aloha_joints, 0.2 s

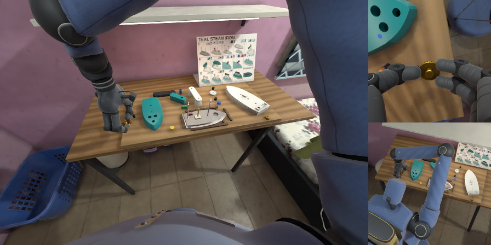R joints 127 -5 -100 114 -62 28 37, 462 262 91, 0 0 -100, -100 7 0, 22, tips 0 -25 159, 15 19 161, -15 21 160. Torso joints 465. Base. Head 3 48. Camera 134 3 478, 67 3 -75, 5 -100 0
[2.219, -0.093, -1.744, 1.989, -1.077, 0.488, 0.653, 0.15, 0.000, -0.025, 0.159, 0.015, 0.019, 0.161, -0.015, 0.021, 0.160, 0.465, 0.000, 0.000, 0.000, 0.046, 0.837]

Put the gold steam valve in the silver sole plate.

[2.283, -0.046, -1.708, 1.985, -1.098, 0.570, 0.624, 0.05, 0.000, -0.019, 0.157, 0.015, 0.014, 0.159, -0.015, 0.016, 0.158, 0.466, 0.000, 0.000, 0.000, 0.045, 0.836]
